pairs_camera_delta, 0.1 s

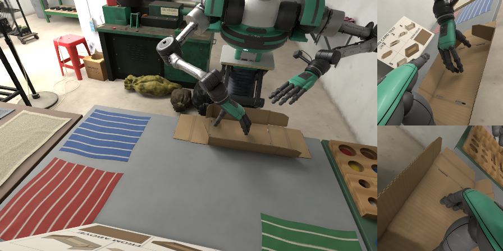R 167 3 831, -7 76 65, 99 15 -7, 96, tips 15 -12 123, 21 104 125, 4 106 125, -12 107 121, -28 102 103. L 373 -88 815, -25 83 50, 79 -13 60, 96, tips 15 37 106, 27 -145 95, 5 -153 102, -18 -145 97, -38 -124 84. Base. Camera 1357, 5 -76 -65

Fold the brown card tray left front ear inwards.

R: position x=+0 y=+4 z=+4 rotation rx=-0.1 ry=+0.0 rz=+0.0 thumb thumb_x=+0 thumb_y=+0 thumb_z=+0 index index_x=+0 index_y=+1 index_z=-1 middle middle_x=+0 middle_y=+0 middle_z=+0 ring ring_x=+0 ring_y=+0 ring_z=+0 little little_x=+0 little_y=+2 little_z=-1 | L: position x=+3 y=-2 z=+3 rotation rx=+0.0 ry=-1.5 rz=-0.5 thumb thumb_x=+0 thumb_y=+0 thumb_z=+0 index index_x=+0 index_y=+0 index_z=+0 middle middle_x=+0 middle_y=+0 middle_z=+0 ring ring_x=+0 ring_y=+0 ring_z=+0 little little_x=-1 little_y=-1 little_z=-3 | base forward=+0 left=+0 turn_left=+0.0
